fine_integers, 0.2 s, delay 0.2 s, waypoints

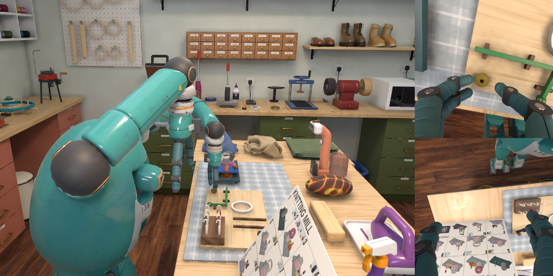R 307 -257 1218, 0 0 -100, 0 100 0, 126, tips 0 -75 146, 12 74 147, -12 74 147. L 351 261 940, 0 0 -100, 22 -98 0, 33, tips 0 25 145, 12 -24 146, -12 -25 146. Base. Camera 435 -990 1540, -9 95 -30, 100 9 1
30712,-25715,121789,32,31385,50,12610,0,-7490,14558,1151,7365,14673,-1152,7365,14673,35124,26120,93985,-31209,-3469,21,3298,0,2549,14530,1151,-2427,14645,-1151,-2492,14625,0,0,0

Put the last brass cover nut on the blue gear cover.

30683,-25608,121846,33,31378,54,12610,0,-7487,14559,1152,7361,14675,-1151,7361,14675,35124,26120,93785,-31306,-3266,37,3281,0,2555,14501,1151,-2358,14637,-1151,-2504,14619,42,2,-5
